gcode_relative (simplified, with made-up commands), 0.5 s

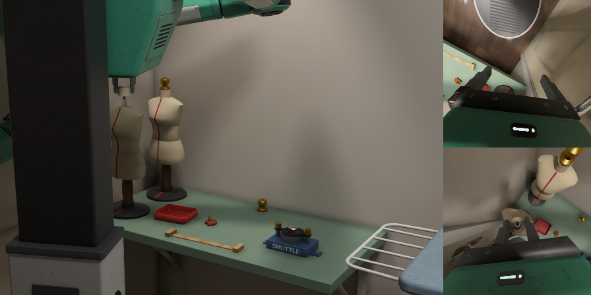R 542 102 358, 39 16 -91, 37 -93 0, 33. L 297 135 198, 0 0 -100, 0 100 0, 110. Base. Camera -1189 -468 659, 95 16 -25, 17 -99 1

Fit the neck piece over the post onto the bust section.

T1 G91 G1 X0.0 Y0.6 Z-27.5 A0.0 B0.0 C0.0 S1.3
